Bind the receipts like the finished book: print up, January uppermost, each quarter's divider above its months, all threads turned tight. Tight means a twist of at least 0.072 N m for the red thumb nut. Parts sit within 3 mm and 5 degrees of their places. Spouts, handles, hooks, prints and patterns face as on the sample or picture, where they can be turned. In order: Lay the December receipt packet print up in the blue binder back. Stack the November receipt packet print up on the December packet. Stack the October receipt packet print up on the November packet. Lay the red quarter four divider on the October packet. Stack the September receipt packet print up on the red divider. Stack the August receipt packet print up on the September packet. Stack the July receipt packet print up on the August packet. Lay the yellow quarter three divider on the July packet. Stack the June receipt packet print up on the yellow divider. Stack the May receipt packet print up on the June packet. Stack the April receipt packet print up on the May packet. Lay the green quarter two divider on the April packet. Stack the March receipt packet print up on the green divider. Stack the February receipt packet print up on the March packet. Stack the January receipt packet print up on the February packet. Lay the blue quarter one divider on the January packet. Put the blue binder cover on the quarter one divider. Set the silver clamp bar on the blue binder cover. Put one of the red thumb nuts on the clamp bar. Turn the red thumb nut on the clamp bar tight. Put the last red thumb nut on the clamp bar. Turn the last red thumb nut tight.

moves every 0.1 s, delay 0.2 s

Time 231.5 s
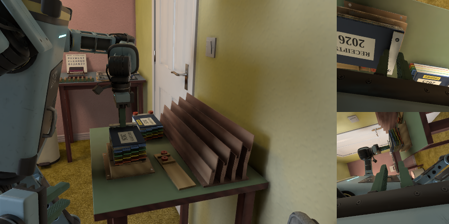C518 R451576356520517597497599484024e425492297 L460586472500600500472500596018e451518548

L500502500
L500502500
L500502500
L500502500
L500502500
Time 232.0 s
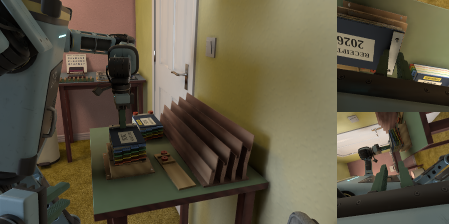C518 R451576356520517597497599484024e425492297 L460587472500600500472500596018e451519548

L500502500
L500502500
L500502500
L500502500
L500503500
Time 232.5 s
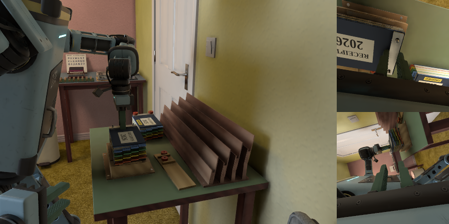C518 R451576356520517597497599484024e425492297 L460588472500600500472500596018e451519548

hold
L500502500
L500502500501500500500
L500502501
hold
L500500500
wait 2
